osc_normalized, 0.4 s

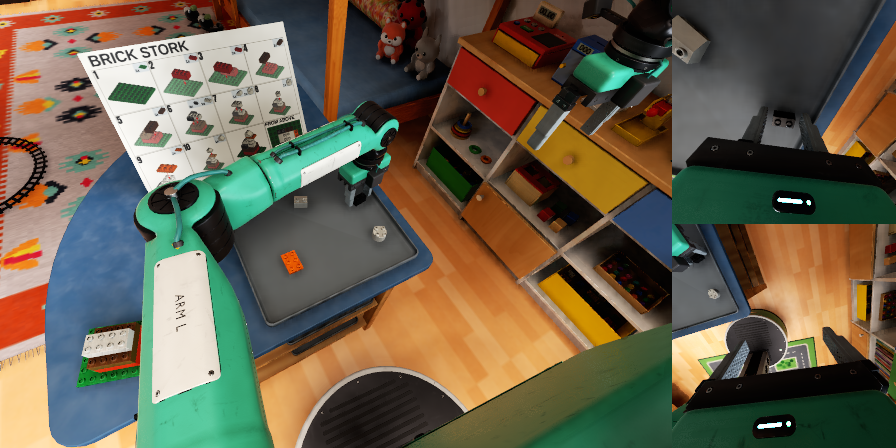R 422 -331 306, 0 0 -100, 0 -100 0, 110. L 608 -89 25, 0 0 -100, 27 -96 0, 48. Base. Camera 199 184 607, 49 -27 -83, -37 -92 8

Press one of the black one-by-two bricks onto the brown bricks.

[0.000, 0.000, 0.000, 0.000, 0.000, 0.000, -1.00, 0.003, -0.002, -0.007, 0.001, -0.012, 0.000, 0.64, 0.000, 0.000, 0.000]
